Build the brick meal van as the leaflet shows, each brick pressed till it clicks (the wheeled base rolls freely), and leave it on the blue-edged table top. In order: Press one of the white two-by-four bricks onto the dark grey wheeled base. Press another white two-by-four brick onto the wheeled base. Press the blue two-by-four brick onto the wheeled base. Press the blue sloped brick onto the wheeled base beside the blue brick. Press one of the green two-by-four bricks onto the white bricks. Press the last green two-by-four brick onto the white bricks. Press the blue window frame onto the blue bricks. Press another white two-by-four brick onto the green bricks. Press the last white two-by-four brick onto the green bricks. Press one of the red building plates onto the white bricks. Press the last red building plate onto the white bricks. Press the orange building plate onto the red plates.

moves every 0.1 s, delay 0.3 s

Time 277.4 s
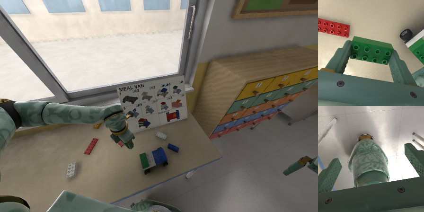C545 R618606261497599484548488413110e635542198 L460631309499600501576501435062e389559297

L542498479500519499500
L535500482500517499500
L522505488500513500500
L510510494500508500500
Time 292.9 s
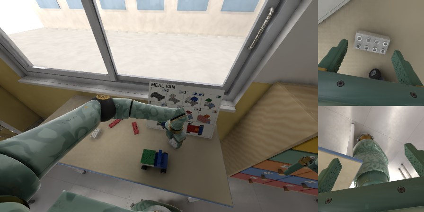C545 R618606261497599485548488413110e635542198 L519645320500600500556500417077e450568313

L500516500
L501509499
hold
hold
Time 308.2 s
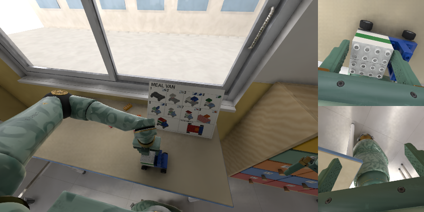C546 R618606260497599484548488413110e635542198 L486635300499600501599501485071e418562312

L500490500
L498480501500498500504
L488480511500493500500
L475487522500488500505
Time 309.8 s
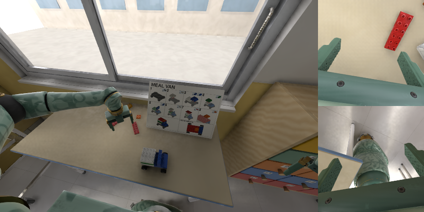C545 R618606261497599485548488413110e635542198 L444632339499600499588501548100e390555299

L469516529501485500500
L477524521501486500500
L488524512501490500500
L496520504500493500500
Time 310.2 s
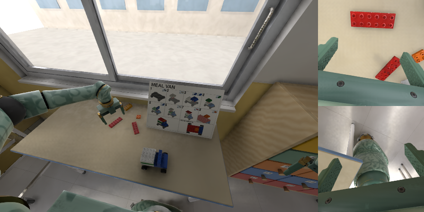C545 R618606261497599485548488413110e635542198 L427636354500600500573500568109e389556298

L500511500
hold
L501500499
hold
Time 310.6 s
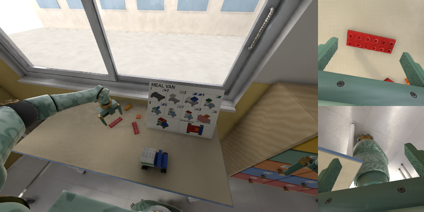C545 R618606261497599485548488413110e635542198 L422645359500600499563501578109e393561299

hold
hold
hold
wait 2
L501508499500499500500
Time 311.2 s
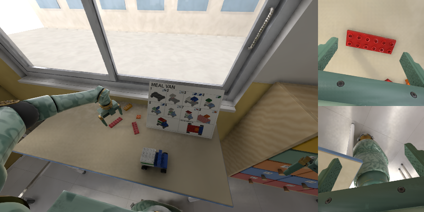C545 R618606261497599485548488413110e635542198 L422646359500600500563500578109e393562299

L501517498
L500520499501499500500
L500517500
L500510500
hold
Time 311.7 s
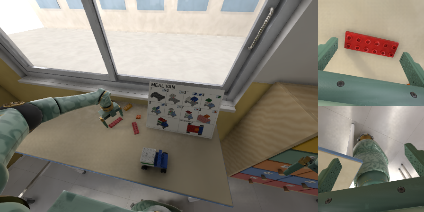C545 R618606261497599485548488413110e635542198 L423650358500600500562500578109e394564300

hold
L500499499500500500479
hold
hold
L500500500
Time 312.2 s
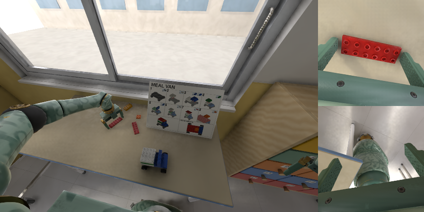C545 R618606261497599485548488413110e635542198 L423654358500600500562500578109e396566300

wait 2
L500490500500500500490
L500479499500501500500
L504467495500506500500
L510462490500511500500
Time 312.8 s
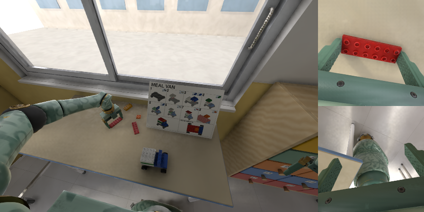C545 R618606261497599485548488413110e635542198 L423654358500600500562500578095e396566300

L521468479499514500500
L530478469499515500500
L535486464499515500500
L537491462499515500500e499494501
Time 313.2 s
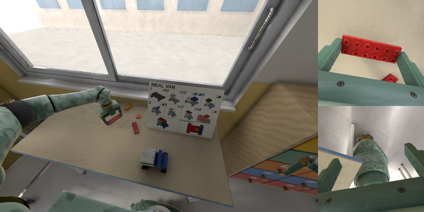C545 R618606261497599485548488413110e635542198 L425642356500600501568499573095e391559298

L539493461499516500500
L539493461499516500500
L538493462499515500500
L538493461500515500500
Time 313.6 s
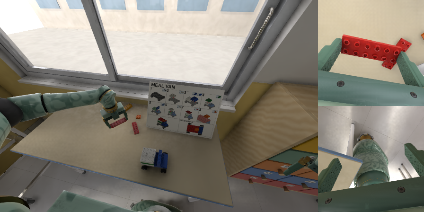C545 R618606261497599484548488413110e635542198 L439635342500600501583500556095e388556297

L538493461500516500500
L538493462499516500500
L537493463499515500500
L538493462499515500500
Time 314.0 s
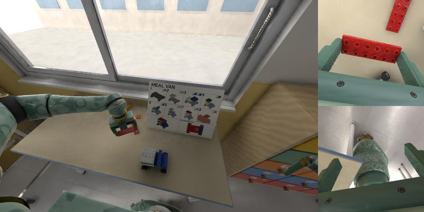C545 R618606261497599484548488413110e635542198 L456631325499600501594500535095e392556300

L538493462500515499500
L537493463500515499500e538502517
L534494465499514500500
L529497470499512500500
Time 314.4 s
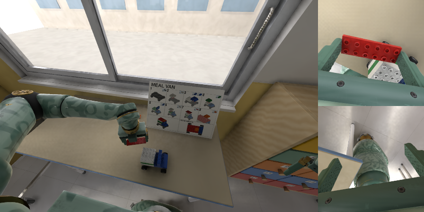C545 R618606261497599484548488413110e635542198 L472628309499600500599501512095e402558307

L519504480500509500500
L509509491500506500500
L503508496
L501504499500501499500
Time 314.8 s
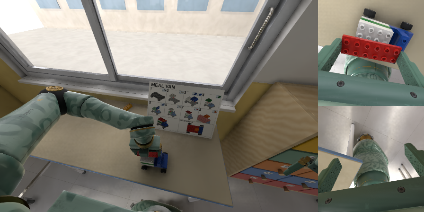C545 R618606261497599485548488413110e634542198 L487626294499600500600501492095e419559313

hold
hold
hold
hold
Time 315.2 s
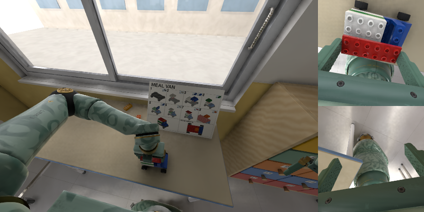C545 R618606261497599485548488413110e635542198 L490629292500600500599500486095e422561314

L498500499499500500500
L497501499
L498503499
L499504499
L500504500
L500505500
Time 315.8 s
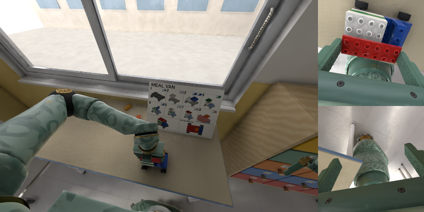C545 R618606261497599485548488413110e635542198 L489630292500600499599500486095e421562313

L500510500
L499514500
L499514500
L498512500
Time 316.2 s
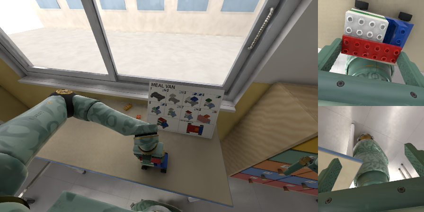C545 R618606261497599485548488413110e635542198 L489631292500600500599500486095e421562313

hold
hold
hold
L498506500
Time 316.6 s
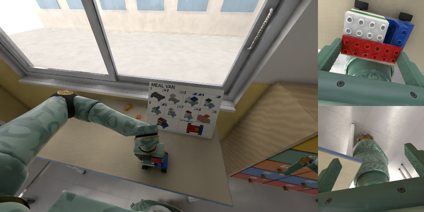C545 R618606261497599485548488413110e635542199 L489632292500600500599500486095e422563314

L498501500500500500510
L499500500500500500508
hold
hold
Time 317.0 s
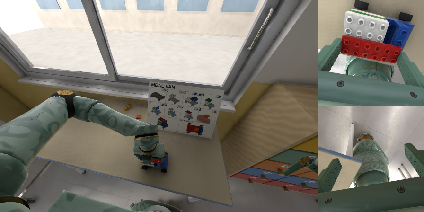C545 R618606261497599485548488413110e635542198 L489632292500600500599500486095e421563313

hold
hold
L499490500500498500500
L498482502500493500500
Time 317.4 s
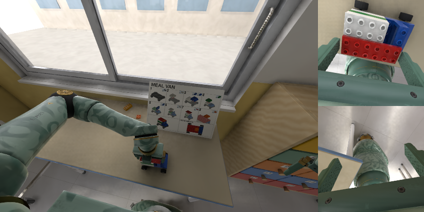C545 R618606261497599485548488413110e635542198 L489632292500600500599500486103e421563313

L493485513499483500500
L486493525499474500503
L482501532500469500500
L481505534500468500500
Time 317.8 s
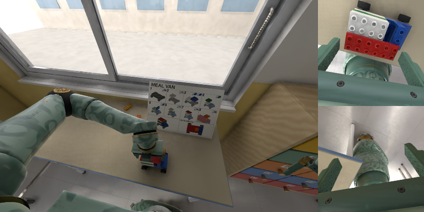C545 R618606261497599485548488413110e634542198 L488627293500600500600500494103e420561313

L481506534500468500500
L482506534500468500500
L482506534500468500500
L481507534500469501500
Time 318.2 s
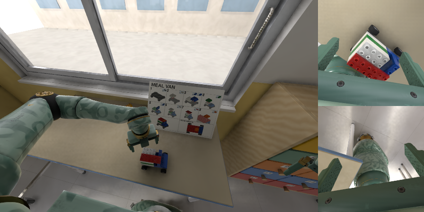C545 R618606261497599485548488413110e635542198 L481628307501600499592500539106e410562310

L481506534501469501500
L482506534501468500500
L482506534501468500500
L482506533500469500503
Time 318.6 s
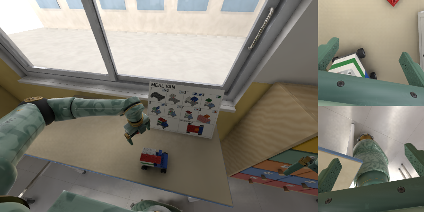C545 R618606261497599485548488413110e635542198 L473631322500600499563501578106e404564306

L482507533500469500500
L482510532501469500504e502504500
L485517526501469500500
L489524520500471500500
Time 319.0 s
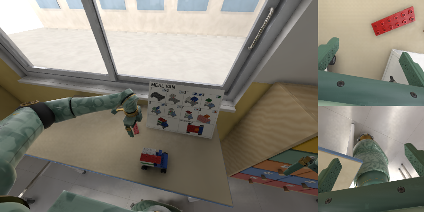C545 R618606261497599485548488413110e635542198 L465633337500600499519501598109e402566304

L494524511500477500500
L498519504501483500500
L500510500501491501500
hold
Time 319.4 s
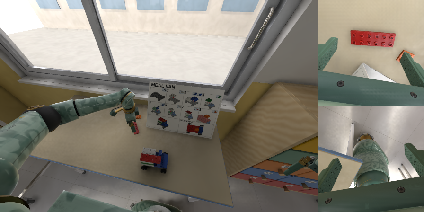C545 R618606261497599485548488413110e635542198 L459642347500600499474501597110e404570303

hold
hold
L501509499
L502518499500501499500
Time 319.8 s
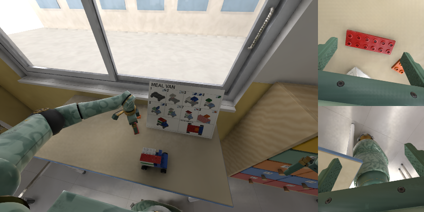C545 R618606261497599485548488413110e635542198 L459645348499600500463500593110e405573302

L501520500
L500516500
L500509499
hold
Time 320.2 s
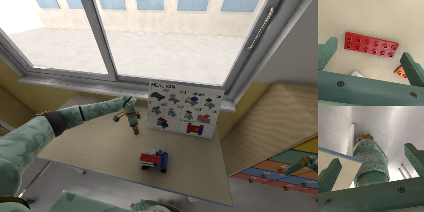C545 R618606261497599485548488413110e635542198 L459651347500600500464500593110e407575302

L500500500
L500500500500500500477
hold
hold
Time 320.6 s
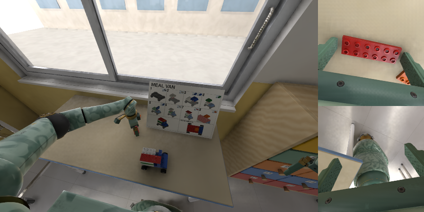C545 R618606261497599485548488413110e635542198 L459654347500600500464500593110e408578301

hold
L499500500500500500491
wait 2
L500500499
hold
L500498499
L500490500
L500480500500502500500
L502471497500514500500
